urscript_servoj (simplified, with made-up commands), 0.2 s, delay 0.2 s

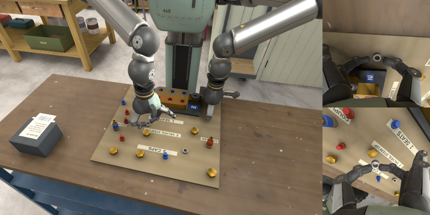R joints 105 5 -118 74 -68 22 26, 593 -21 82, -1 1 -100, -69 72 2, 13, tips 0 -18 129, 23 94 137, 0 13 130, -23 96 134. L joints 104 40 -122 121 -65 -1 -13, 426 196 19, -2 0 -100, 100 -2 -2, 27, tips 0 24 129, 23 -102 129, 0 -21 131, -23 -102 129. Torso joints 744. Base. Camera 1013 140 618, -68 -18 -71, -24 97 -2
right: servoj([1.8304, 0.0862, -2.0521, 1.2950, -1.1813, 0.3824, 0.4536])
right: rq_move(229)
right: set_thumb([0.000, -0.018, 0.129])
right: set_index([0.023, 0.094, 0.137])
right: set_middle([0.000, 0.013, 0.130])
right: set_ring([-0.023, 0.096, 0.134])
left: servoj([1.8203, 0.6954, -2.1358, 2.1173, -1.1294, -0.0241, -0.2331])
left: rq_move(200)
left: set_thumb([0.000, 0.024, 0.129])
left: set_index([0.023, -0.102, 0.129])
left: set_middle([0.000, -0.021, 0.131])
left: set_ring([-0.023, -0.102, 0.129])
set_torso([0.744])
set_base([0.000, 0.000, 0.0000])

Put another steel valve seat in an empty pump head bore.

right: servoj([1.9359, 0.2061, -2.0270, 1.6556, -1.1559, 0.3396, 0.3595])
right: rq_move(255)
right: set_thumb([0.000, -0.016, 0.129])
right: set_index([0.023, 0.097, 0.134])
right: set_middle([0.000, 0.011, 0.129])
right: set_ring([-0.023, 0.092, 0.137])
left: servoj([1.8226, 0.6958, -2.1349, 2.1186, -1.1312, -0.0220, -0.2319])
left: set_thumb([0.000, 0.024, 0.128])
left: set_index([0.023, -0.101, 0.130])
left: set_ring([-0.023, -0.101, 0.130])
set_torso([0.743])
